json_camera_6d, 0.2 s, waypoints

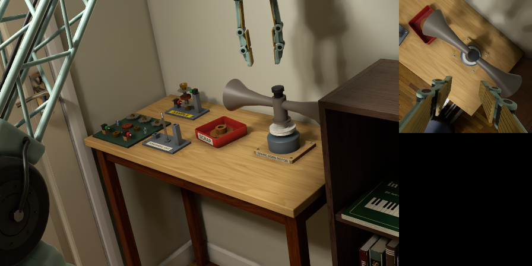R 167 -206 1503, 17 88 43, 96 -5 -28, 60. Camera 794, -17 -89 -42
{"arm": {"position": [0.167, -0.206, 1.503], "rotation": [0.226, -0.465, 0.856, 0.958, -0.052, -0.281], "gripper": 0.060}}

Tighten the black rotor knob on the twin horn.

{"arm": {"position": [0.168, -0.205, 1.504], "rotation": [0.224, -0.447, 0.866, 0.961, -0.049, -0.274], "gripper": 0.060}}
